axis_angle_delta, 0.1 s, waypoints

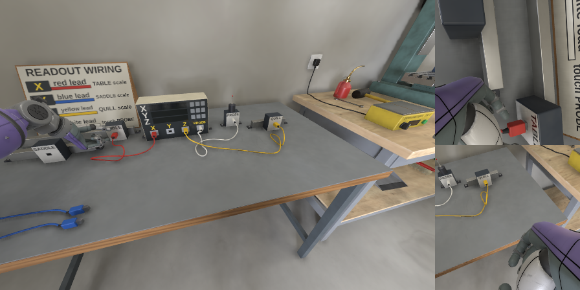R 439 -282 253, -25 56 -79, 88 -21 -43, 15, tips 17 26 107, 17 68 108, 6 44 75, -10 40 66. L 645 546 62, 85 -44 -30, 9 -43 90, 21, tips 15 -26 124, 17 -81 125, 6 -42 72, -10 -39 64. Base. Camera 205 15 382, 80 15 -58, 19 -98 0

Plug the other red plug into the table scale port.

right position: 0.0 0.1 0.1; rotation: -0.17 -0.14 -0.97 0.4; thumb: 0.0 -0.1 0.0; index: 0.0 0.1 0.0; middle: 0.0 0.0 0.0; ring: 0.0 0.0 -0.1
left position: -0.9 0.4 -0.4; rotation: 0.52 0.84 0.18 8.3; gripper: 3.0; thumb: 0.0 1.0 -1.7; index: -0.1 0.3 -1.8; middle: 0.0 -0.1 0.2; ring: 0.0 -0.1 0.2
base: 0.1 0.0 0.0
